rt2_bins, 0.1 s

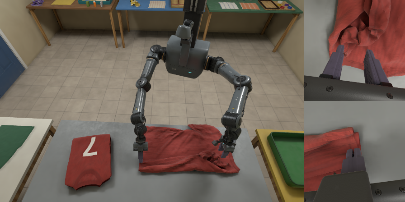R 838 -78 810, 69 25 -68, 35 -94 0, 2. L 652 406 916, 13 4 -99, -92 -37 -14, 39. Base. Camera 1210 144 1937, -61 -22 -76, -34 94 0

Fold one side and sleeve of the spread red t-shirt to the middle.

0 128 128 128 128 128 128 250 128 128 125 127 129 129 149 128 128 128
